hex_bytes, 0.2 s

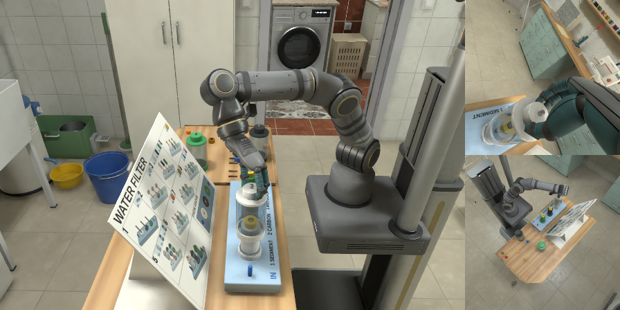R 40 457 576, 0 100 0, 54 0 -84, 31, tips 13 18 104, 20 61 105, 4 61 105. Base. Camera 684, 0 55 84, 100 0 0

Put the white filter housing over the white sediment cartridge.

7FF7F78A37FB7FF6E9CD57EF8007F9800800800800800800800800800
